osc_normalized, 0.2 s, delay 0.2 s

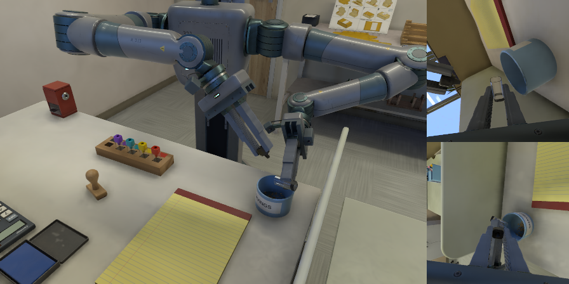R 580 299 171, 17 67 -72, -20 -70 -69, 21. L 586 368 97, 96 -1 -28, -26 27 -93, 21. Base. Camera 1122 355 531, -80 -25 -54, -30 95 1

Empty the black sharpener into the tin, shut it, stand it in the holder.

[0.014, 0.066, -0.078, 0.029, -0.003, 0.000, 1.00, 0.001, -0.005, -0.003, -0.487, 0.006, 0.133, 1.00, 0.000, 0.000, 0.000]
